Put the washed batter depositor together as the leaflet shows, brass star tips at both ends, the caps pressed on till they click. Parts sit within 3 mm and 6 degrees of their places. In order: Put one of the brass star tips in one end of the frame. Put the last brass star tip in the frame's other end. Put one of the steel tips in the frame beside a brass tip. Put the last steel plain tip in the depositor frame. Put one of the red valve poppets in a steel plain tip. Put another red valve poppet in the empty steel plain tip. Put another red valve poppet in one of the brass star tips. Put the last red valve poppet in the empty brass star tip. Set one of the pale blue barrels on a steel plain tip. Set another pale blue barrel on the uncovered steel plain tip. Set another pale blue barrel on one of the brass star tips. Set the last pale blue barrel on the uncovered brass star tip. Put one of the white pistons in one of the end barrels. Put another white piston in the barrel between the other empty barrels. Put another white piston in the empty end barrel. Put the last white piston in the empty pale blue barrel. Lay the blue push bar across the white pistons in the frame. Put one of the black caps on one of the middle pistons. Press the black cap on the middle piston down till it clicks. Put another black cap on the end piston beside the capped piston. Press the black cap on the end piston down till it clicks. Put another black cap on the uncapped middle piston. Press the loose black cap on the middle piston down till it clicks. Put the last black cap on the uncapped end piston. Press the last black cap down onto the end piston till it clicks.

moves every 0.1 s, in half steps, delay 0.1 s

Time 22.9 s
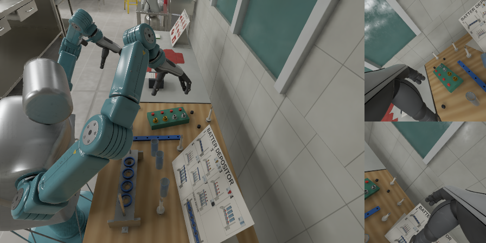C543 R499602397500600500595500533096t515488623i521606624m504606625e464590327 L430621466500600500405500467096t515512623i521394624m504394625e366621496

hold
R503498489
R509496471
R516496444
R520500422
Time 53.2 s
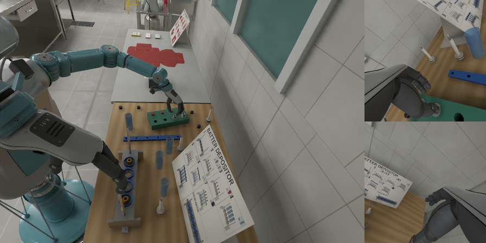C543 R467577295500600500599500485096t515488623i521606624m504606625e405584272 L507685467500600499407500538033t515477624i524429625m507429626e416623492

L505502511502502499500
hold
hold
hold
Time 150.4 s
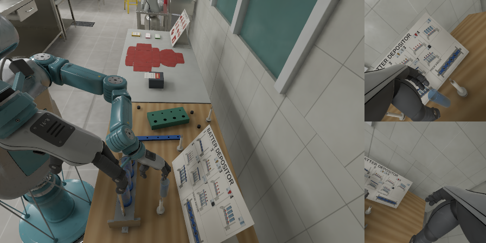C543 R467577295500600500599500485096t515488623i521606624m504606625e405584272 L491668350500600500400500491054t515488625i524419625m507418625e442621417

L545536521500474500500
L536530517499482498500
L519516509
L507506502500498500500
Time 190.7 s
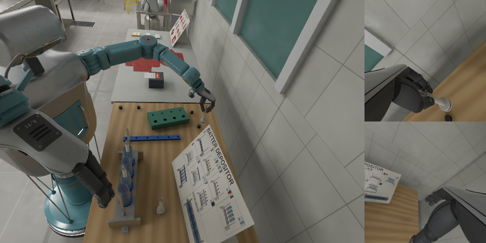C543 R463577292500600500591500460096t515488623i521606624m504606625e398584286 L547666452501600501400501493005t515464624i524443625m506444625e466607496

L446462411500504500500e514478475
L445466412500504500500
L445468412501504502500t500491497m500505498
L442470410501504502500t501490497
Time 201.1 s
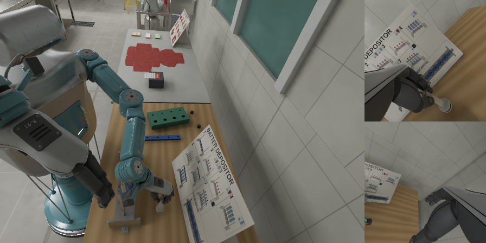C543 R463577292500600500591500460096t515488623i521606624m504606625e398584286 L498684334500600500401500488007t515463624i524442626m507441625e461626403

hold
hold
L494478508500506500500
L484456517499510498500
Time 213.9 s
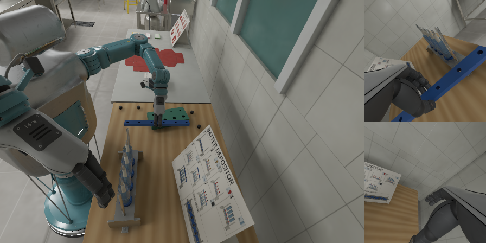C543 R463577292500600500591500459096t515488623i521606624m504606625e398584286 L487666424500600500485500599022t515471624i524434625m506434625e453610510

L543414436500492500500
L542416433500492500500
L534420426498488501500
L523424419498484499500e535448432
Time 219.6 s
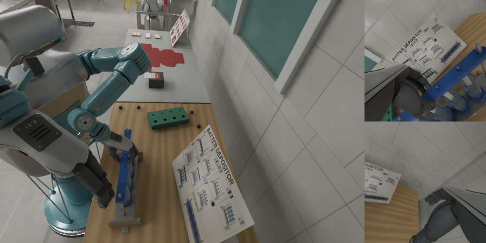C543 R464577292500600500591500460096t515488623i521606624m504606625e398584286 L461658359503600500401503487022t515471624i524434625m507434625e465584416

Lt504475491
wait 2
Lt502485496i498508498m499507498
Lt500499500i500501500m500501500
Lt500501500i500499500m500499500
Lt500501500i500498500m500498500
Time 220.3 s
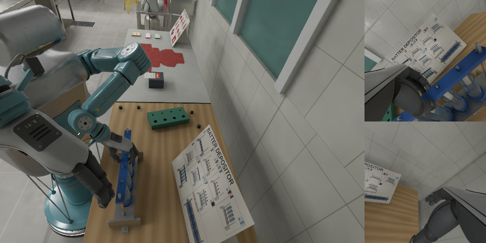C543 R464577292500600500591500460096t515488623i521606624m504606625e398584286 L461658359503600500401503487024t516472624i524434625m507433625e465584416

Lt500501500i500498500m500498500
Lt500502500i500497500m500498500
Lt500508500i500493500m500493500
Lt500507500i500495500m500494500
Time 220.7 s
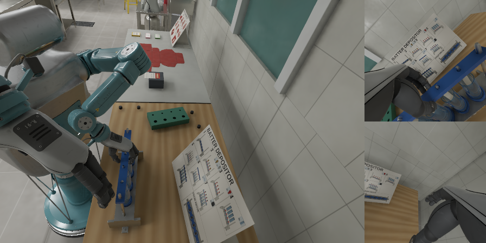C543 R463577292500600500591500460096t515488623i521606624m504606625e398584286 L460658359503600500401503487028t515474624i524431626m507431625e465584416

Lm500496500
hold
hold
hold
L500488500
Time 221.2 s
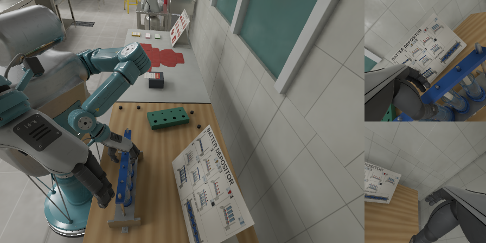C543 R463577292500600500591500460096t515488623i521606624m504606625e398584286 L461658359503600500401503487040t515481624i524426626m507425625e465584416

L501466504
L508454514t500498500i499501500m499501500
L519458530t500492499i499504499m499503499
L531474552501502502500t500497500i500502500m500502500
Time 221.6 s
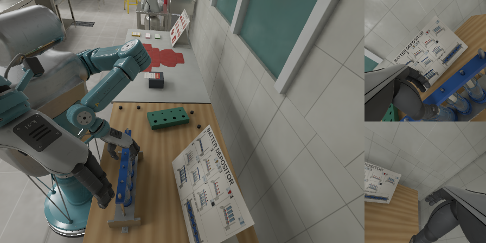C543 R463577292500600500591500460096t515488623i521606624m504606625e398584286 L461652360503600500401503487040t515481624i524426626m507425625e465581418

L543490573t500496500i500502500m500502500
L551504588500502500500t501488498i499506499m500506499e531496597
L553514593500502500500t499500500i500501500m500501500e526500603
L553520593500502500500t500503500e520506604
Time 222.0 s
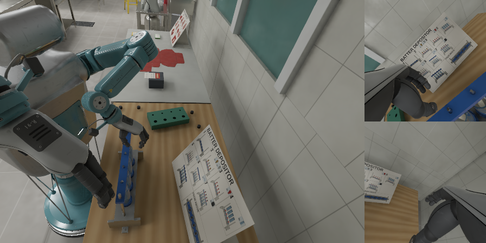C543 R464577292500600500591500460096t515488623i521606624m504606625e398584286 L469650374502600500401502488030t516474624i524430625m506429625e470579435

L552526591501504502500t499507501m500498501
L554530591
L554532591502504499500
L554532589502504499500e496532605
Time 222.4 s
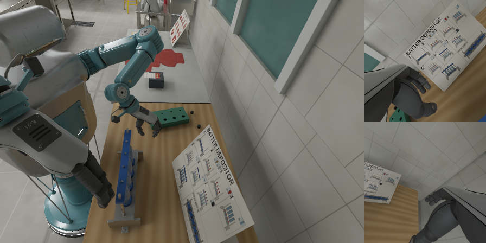C543 R463577292500600500591500460096t515488623i521606624m504606625e398584286 L480655393501600499400501490032t515476624i524430625m506429625e474583457

L553532587500504500500e485530604
L555534587500504500500e477532606
L557536586500506500500e472552603
L558536584e469562598
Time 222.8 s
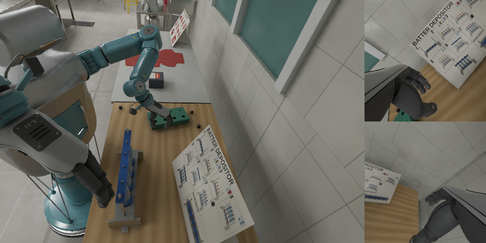C543 R463577292500600500591500460096t515488623i521606624m504606625e398584286 L492661412501600499400501494032t515477624i524430625m506429625e471590480

L560538583500504500500e464560587
L562540581500506500500e458556574
L565542578500506500500
L568542575500504500500
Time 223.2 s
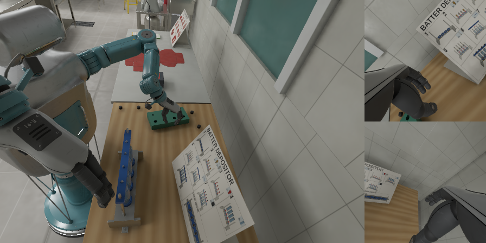C543 R463577292500600500591500460096t515488623i521606624m504606625e398584286 L504670429500600499400500498032t515477624i524430625m506429625e464602498

L570544572500504500500e474532532
L571546568500504500500e484528519
L573548563500504500500
L576550558499504498500
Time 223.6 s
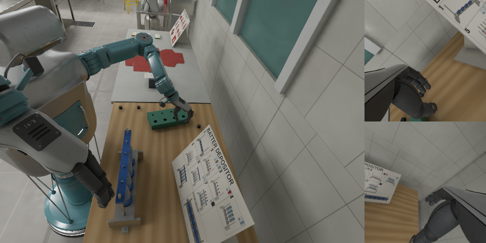C543 R463577292500600500591500460096t515488623i521606624m504606625e398584286 L519679444500600500400500501032t515477624i524430625m506429625e458609505

L578550555499504498500
L578548555500504500500
L576548552500504500500
L570542545
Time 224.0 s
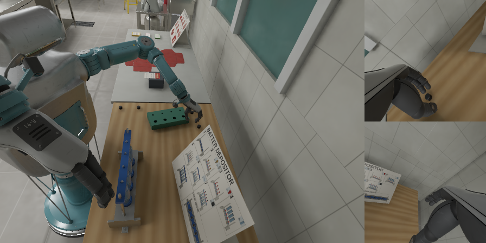C543 R463577292500600500591500460096t515488623i521606624m504606625e398584286 L535689457499600500400499504032t515477624i524430625m506429625e461612503

L557532534499502498500
L539520520
L519510509
hold
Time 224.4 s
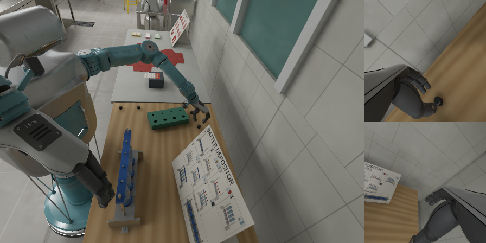C543 R464577292500600500591500460096t515488623i521606624m504606625e398584286 L547697465499600500400499506032t515477624i524430625m506429625e466615497

hold
hold
L499526498
L499550498
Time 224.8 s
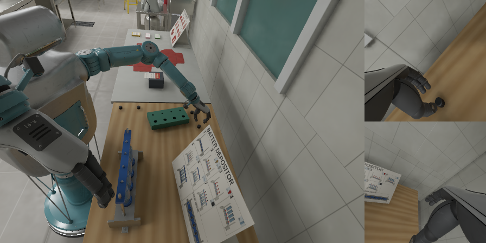C543 R463577292500600500591500460096t515488623i521606624m504606625e398584286 L547697465500600500400500506032t515477624i524430625m506429625e466615497

L499550498
L500534500t500497500i500502500m500503500
L500522500t500495500i500505500m500505500
L500516500t500495500m500505500
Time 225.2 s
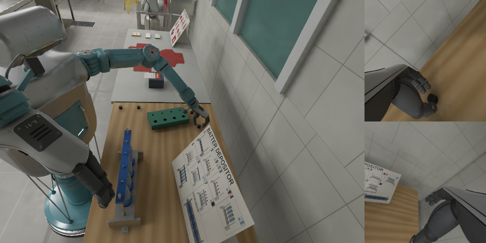C543 R464577292500600500591500460096t515488623i521606624m504606625e398585286 L547706465500600500400500506032t515476624i524430625m506429625e468619494

Lt500495500i500505500m500505500
Lt500496500i500505500m500505500
L500500500t500496500i500505500m500505500
L500500500t500496500i500505500m500505500
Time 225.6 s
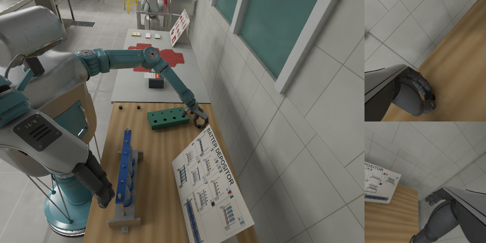C543 R463577292500600500591500460096t515488623i521606624m504606625e398584286 L547708465500600500400500506020t515470624i524436625m506436625e468620493

Lt500501500i500505500m500501500
Lt500497499i500501499m500502499
L500498500t501491498i499503499m500504498
L500496500t501487496i499503498m500505497
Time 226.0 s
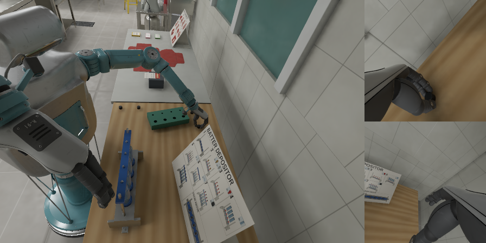C543 R463577292500600500591500460096t515488623i521606624m504606625e398584286 L547708465500600500400500506017t515471625i524440626m506438626e468620493

L500488500t501490497i499503499m500504498
L500480500t501490497i499505498m500505498
L500472500i499505499
L500468500
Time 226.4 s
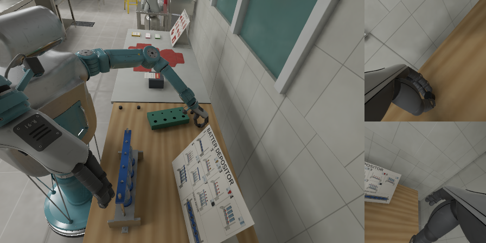C543 R463577292500600500591500460096t515488623i521606624m504606625e398584286 L547706465500600500400500506015t515468624i524439625m507438625e468619494

L500478500
hold
Lm499506498
Lt501490497
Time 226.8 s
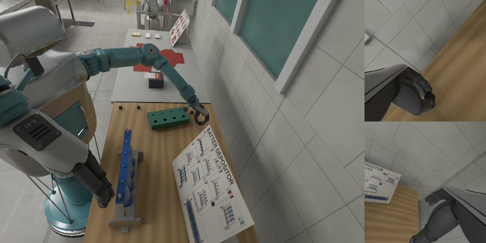C543 R463577292500600500591500460096t515488623i521606624m504606625e398584286 L547701465500600500400500506015t515468624i524439626m507438625e467617495

hold
L492494492
L481484476
L466472458
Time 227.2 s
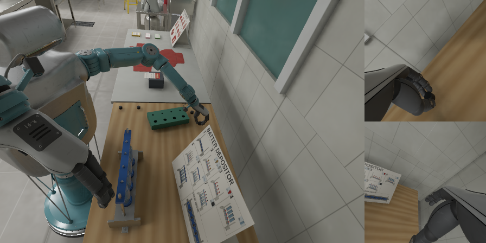C543 R464577292500600500591500460096t515488623i521606624m504606625e398584286 L547701464500600500400500506014t515468624i524439626m506438625e466617496

L450464439
L440458425t500489497i499506498
L436458420t500488497i499507498m500507498e495480505
L436458418e501480498
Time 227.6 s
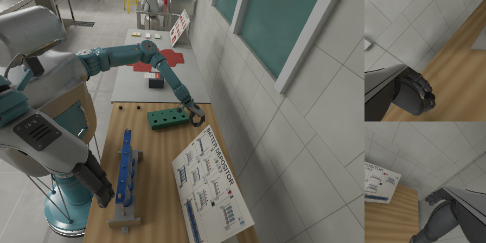C543 R463577292500600500591500460096t515488623i521606624m504606625e398584286 L537694452500600500400500506014t515468624i524439625m506438625e464615499

L434458419e508484490
L434460419t501487496e514486482
L436458418e519484472
L436460418e523484465
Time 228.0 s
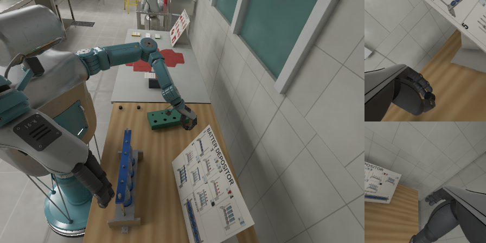C543 R463577292500600500591500460096t515488623i521606624m504606625e398584286 L524685435500600499400500506014t515468624i524440625m506439626e465611497

L437458416e526482460
L437460416e529482448
L437460416e531478440
L437460416e531476431
